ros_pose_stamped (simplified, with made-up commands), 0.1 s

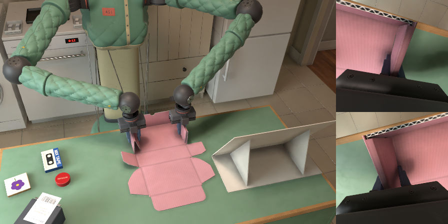R 802 0 23, 0 6 -100, -8 100 6, 32. L 784 219 17, 0 0 -100, -8 100 0, 9. Base. Camera 1851 -88 1092, -74 17 -66, 20 98 3
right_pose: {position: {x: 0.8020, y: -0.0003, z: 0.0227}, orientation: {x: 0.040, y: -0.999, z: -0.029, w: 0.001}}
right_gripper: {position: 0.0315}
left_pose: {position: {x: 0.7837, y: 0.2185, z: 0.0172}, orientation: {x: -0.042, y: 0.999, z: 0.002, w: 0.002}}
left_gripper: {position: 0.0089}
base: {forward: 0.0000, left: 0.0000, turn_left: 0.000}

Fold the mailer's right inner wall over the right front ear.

right_pose: {position: {x: 0.8015, y: -0.0051, z: 0.0197}, orientation: {x: 0.040, y: -0.999, z: -0.023, w: 0.002}}
right_gripper: {position: 0.0242}
left_pose: {position: {x: 0.7833, y: 0.2171, z: 0.0181}, orientation: {x: -0.042, y: 0.999, z: 0.002, w: 0.001}}
left_gripper: {position: 0.0000}
base: {forward: -0.0001, left: 0.0000, turn_left: 0.000}
